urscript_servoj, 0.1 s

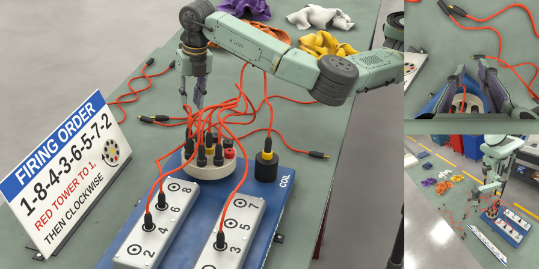R joints -76 99 77 80 84 101 36, 713 333 133, 7 2 -100, -68 -73 -6, 28. Torso joints 620. Base. Camera 137 1489 911, 35 -75 -57, -90 -43 0
servoj([-1.3190, 1.7311, 1.3389, 1.4012, 1.4730, 1.7583, 0.6347])
rq_move(195)
set_torso([0.620])
set_base([0.000, 0.000, 0.0000])

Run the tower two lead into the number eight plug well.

servoj([-1.3186, 1.7357, 1.3439, 1.3969, 1.4433, 1.7580, 0.9465])
set_torso([0.619])
set_base([0.000, 0.000, -0.0006])
